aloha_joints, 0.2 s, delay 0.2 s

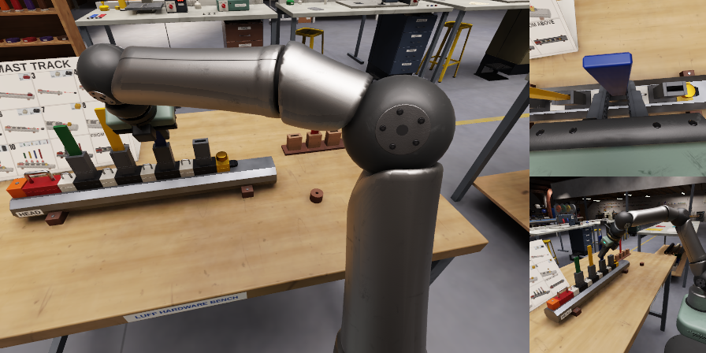R joints -159 -27 -97 91 -62 69 69, 539 286 1027, 61 2 -79, 3 -100 0, 23. Torso joints 310. Base. Head -10 41. Camera 16 136 1330, 74 -13 -66, -17 -99 0
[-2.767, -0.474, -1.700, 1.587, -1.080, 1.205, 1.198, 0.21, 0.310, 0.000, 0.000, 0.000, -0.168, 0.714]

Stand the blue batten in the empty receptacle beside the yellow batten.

[-2.767, -0.474, -1.701, 1.588, -1.081, 1.204, 1.199, 0.42, 0.310, 0.000, 0.000, 0.000, -0.168, 0.714]
